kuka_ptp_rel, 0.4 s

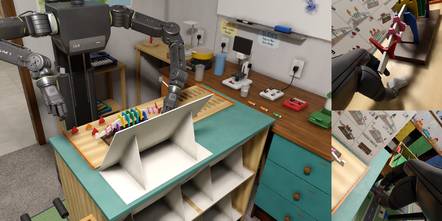R joints 109 71 -121 113 60 -50 55, 519 -312 177, 0 0 -100, 100 1 0, 19, tips 13 24 105, 20 55 105, 5 55 105, -9 34 55, -19 34 49. L joints 77 41 -107 75 123 -30 -23, 563 143 38, -22 -26 -94, -76 65 0, 17, tips 13 -19 105, 13 -59 106, 5 -36 62, -8 -34 55, -18 -33 50. Torso joints 737. Base. Camera 1406 -574 721, -65 57 -51, 64 77 4

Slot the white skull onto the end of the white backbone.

R: GRIP(19.2)
L: PTP_REL {A1 -1.06, A2 -0.39, A3 0.25, A4 -0.31, A5 -0.38, A6 0.66, A7 -0.16}
L: GRIP(3.2)
L: SET_thumb({thumb_x 0.0, thumb_y -4.3, thumb_z 0.2})
L: SET_index({index_x 1.0, index_y 5.1, index_z 0.3})
